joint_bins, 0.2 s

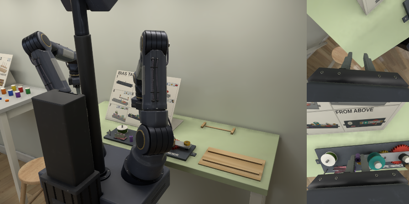R joints -55 35 -19 108 -7 52 43, 350 21 91, 0 -1 -100, 0 -100 1, 15. L joints 73 9 48 99 -27 68 -62, 354 449 151, 0 0 -100, -71 -71 0, 33. Torso joints 493. Base. Camera -662 -608 663, 81 46 -37, 48 -87 -2

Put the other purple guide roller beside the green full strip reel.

110 136 135 119 134 134 148 22 128 128 128 128 128 128 128 76 128 128 128 128
